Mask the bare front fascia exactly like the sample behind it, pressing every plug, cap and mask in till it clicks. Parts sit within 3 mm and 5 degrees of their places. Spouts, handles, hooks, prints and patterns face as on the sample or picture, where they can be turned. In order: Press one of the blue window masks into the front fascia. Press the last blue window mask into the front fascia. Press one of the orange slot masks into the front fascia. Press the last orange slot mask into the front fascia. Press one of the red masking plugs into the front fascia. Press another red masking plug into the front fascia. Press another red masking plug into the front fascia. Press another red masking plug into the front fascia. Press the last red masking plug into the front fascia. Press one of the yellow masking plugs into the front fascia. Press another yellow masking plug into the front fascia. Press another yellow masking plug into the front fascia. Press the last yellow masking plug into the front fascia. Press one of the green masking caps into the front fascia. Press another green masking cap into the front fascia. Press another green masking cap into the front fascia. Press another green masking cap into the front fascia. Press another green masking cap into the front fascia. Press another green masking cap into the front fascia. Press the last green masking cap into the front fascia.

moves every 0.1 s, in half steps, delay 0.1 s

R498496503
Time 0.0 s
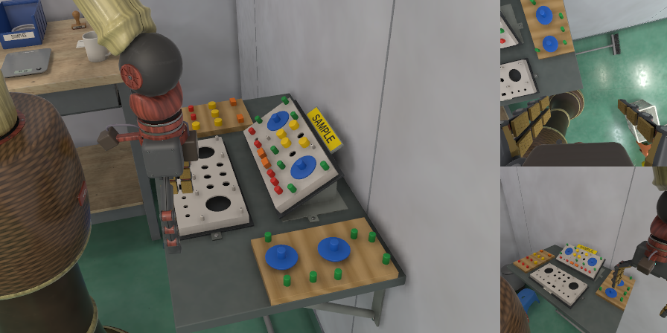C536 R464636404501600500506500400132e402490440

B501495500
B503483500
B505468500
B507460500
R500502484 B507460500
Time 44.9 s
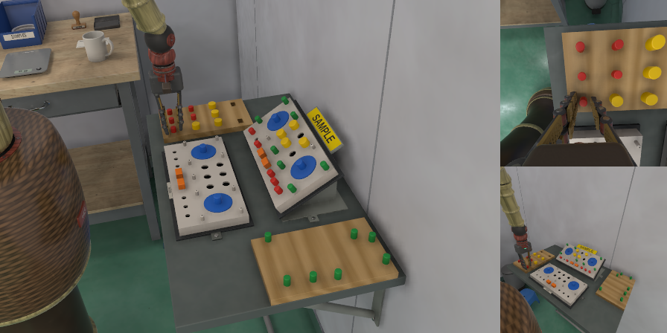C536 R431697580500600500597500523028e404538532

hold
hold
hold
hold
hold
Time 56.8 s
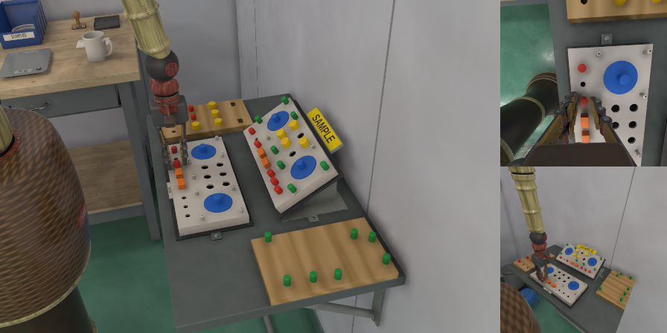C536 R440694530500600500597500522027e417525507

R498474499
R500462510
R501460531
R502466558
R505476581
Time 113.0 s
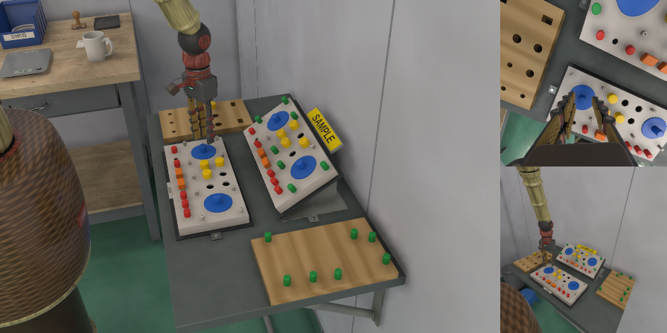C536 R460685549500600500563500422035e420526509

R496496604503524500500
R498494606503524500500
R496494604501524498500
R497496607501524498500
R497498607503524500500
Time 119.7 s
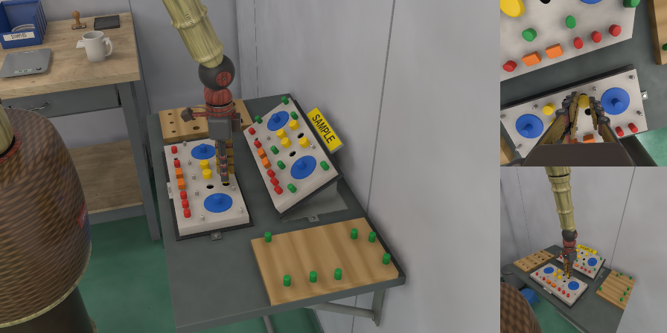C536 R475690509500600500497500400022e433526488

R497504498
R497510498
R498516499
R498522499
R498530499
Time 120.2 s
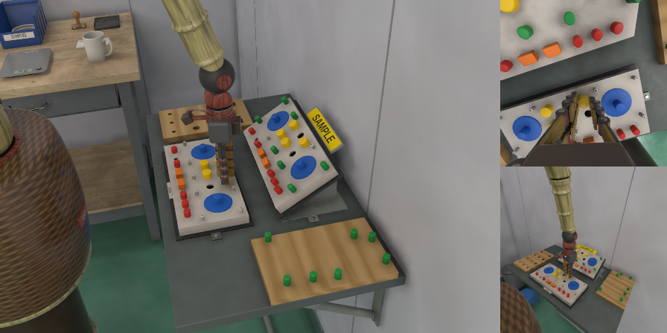C536 R475692509500600500497500400022e435529488

R497528498
hold
R497508498
R497496498
R497492498
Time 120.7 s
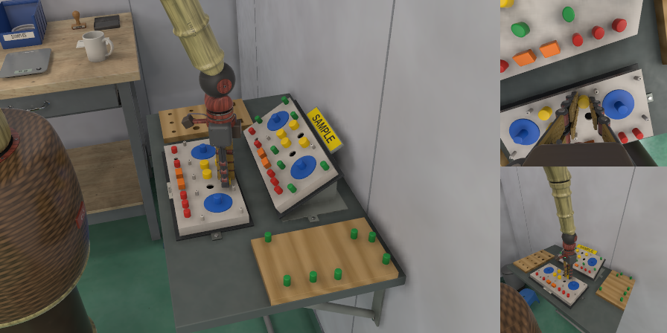C536 R475694509500600500497500400022e436531489

hold
hold
R498492499500500500513
hold
hold
hold
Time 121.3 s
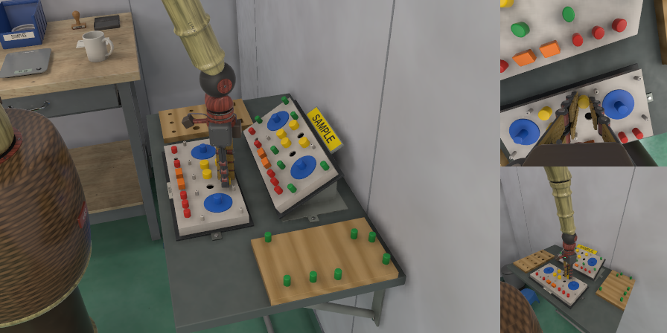C536 R475694509500600500497500400022e435530489

R497494498
hold
R498492496
R500478497
R503464490
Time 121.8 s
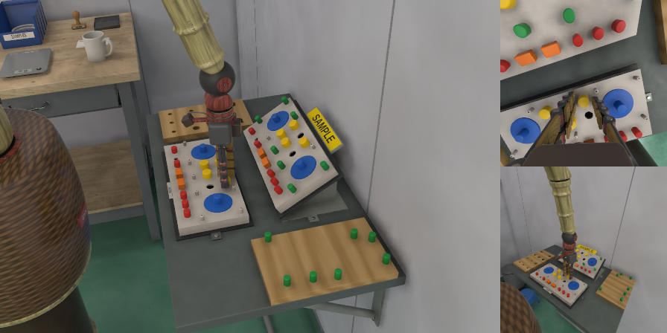C536 R475693509500600500497500400035e435529489

R512460472
R523466449500500500491
R533476429
R541484420
R543492414
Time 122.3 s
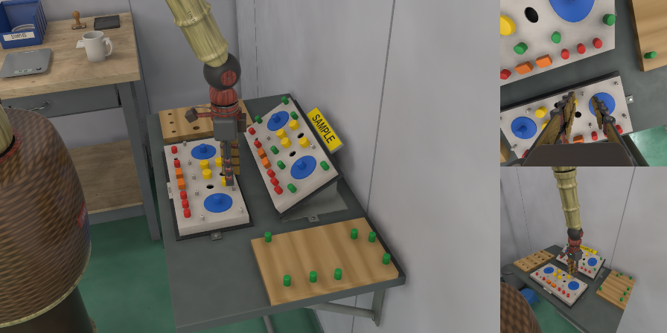C536 R480685499500600500497500400035e435523481

R542496411
R542498411
R544498412
R544502412
R540508417
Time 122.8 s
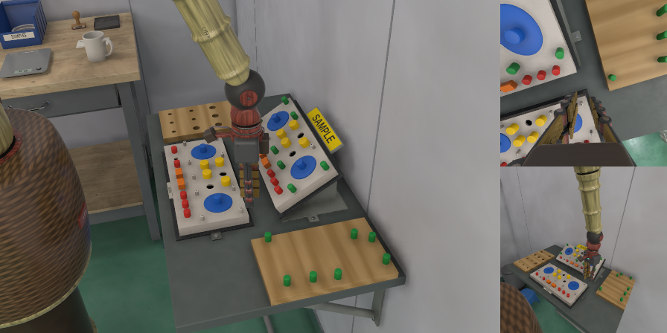C536 R492685476500600500497500400026e441525466

R535514430
R525518449
R515518468
R505516484
hold
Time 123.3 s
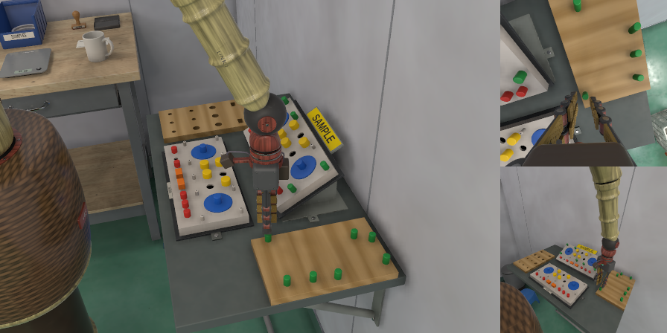C536 R501689460500600500497500400026e447530456

hold
hold
hold
R498514499
R498528499
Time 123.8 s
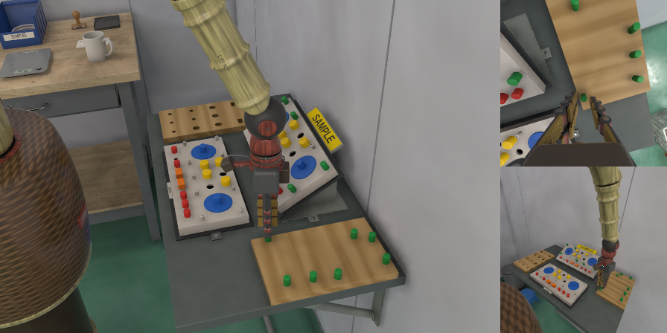C536 R501691459500600500497500400026e447531456

R497526498
R501510498501500498500
R497502498
R497498498
hold
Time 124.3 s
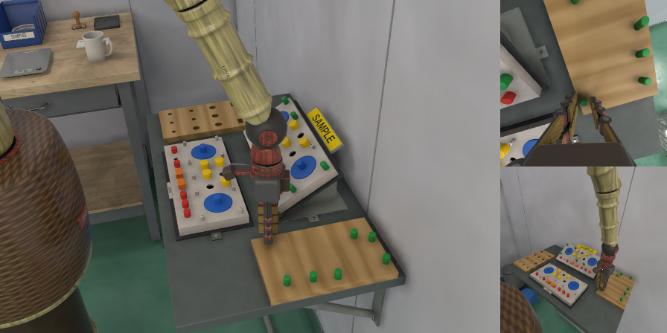C536 R501696459500600500497500400026e449535456

R498496499500500500474
hold
hold
hold
hold
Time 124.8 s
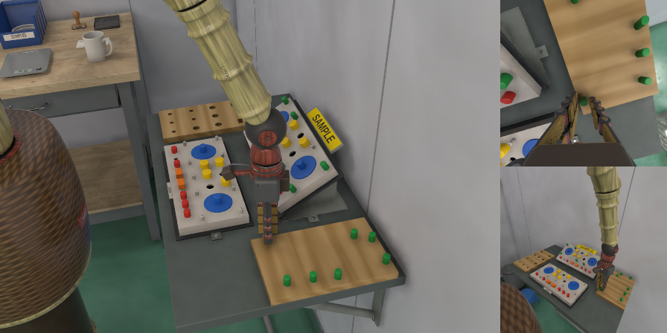C536 R501696459500600500497500400021e449536456

hold
hold
hold
hold
hold
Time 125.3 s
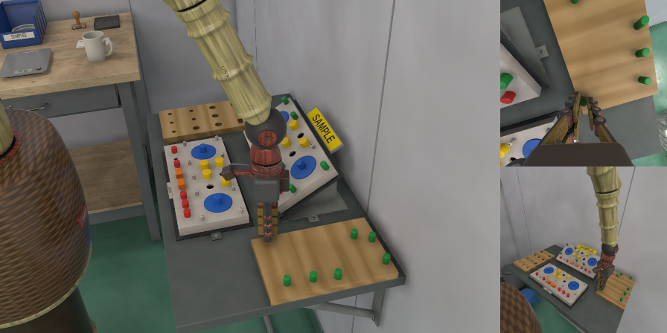C536 R501696459500600500497500400013e449535456

R498494499
R496482499
R492468501
R481456505
R464452510
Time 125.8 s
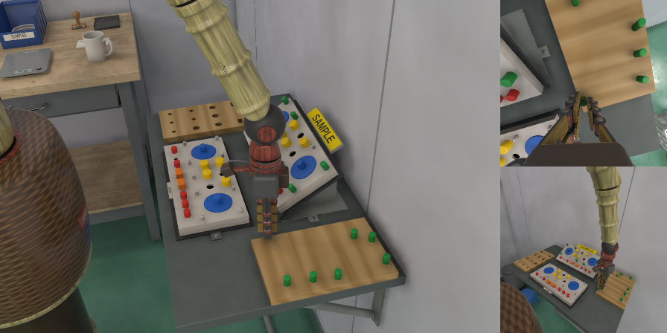C536 R501693459500600500497500400013e448533456

R444454519
R429462525
R420476531
R416488533
R413498533
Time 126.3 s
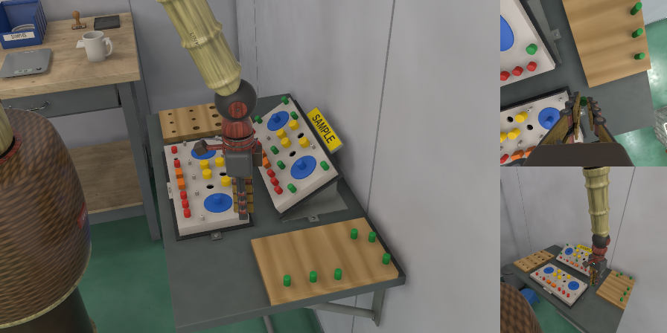C536 R488683464501600500497500400013e438520460

R415502530
R425510524
R441514520
R462518513
R479516507
